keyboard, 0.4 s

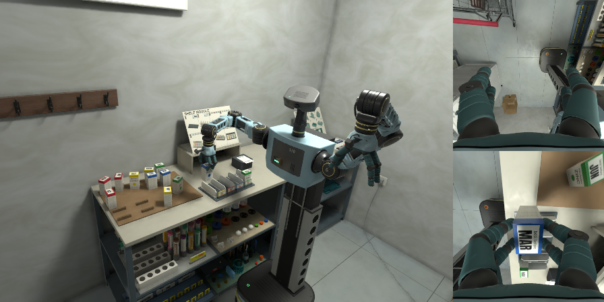R -66 740 1439, 0 100 0, -66 0 75, 35, tips 19 -26 130, 19 26 131, -19 26 130, -19 -26 131. L 426 388 774, 0 100 0, -61 0 79, 112, tips 19 66 131, 19 -66 131, -19 -66 131, -19 66 131. Base. Camera 969, 3 40 91, 100 -6 0

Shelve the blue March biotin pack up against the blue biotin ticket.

R> w1 x15 L> w1 B -116 1 -0.1
